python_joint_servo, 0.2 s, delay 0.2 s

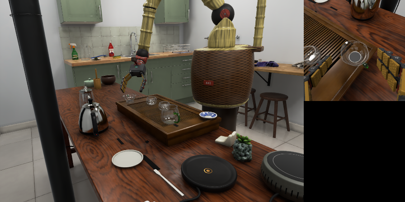R joints 59 36 43 88 90 47 18, 480 -353 866, 70 25 -67, 33 -94 -1, 105. Torso joints 333. Base. Camera 1308 469 1144, -74 -60 -29, -62 78 -4
arm.servo_j([1.029, 0.626, 0.749, 1.542, 1.563, 0.819, 0.316])
arm.gripper.move(0.105)
torso.move(0.333)
base.move(0.000, 0.000, 0.000)

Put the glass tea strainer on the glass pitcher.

arm.servo_j([0.976, 0.684, 0.763, 1.480, 1.632, 0.808, 0.291])
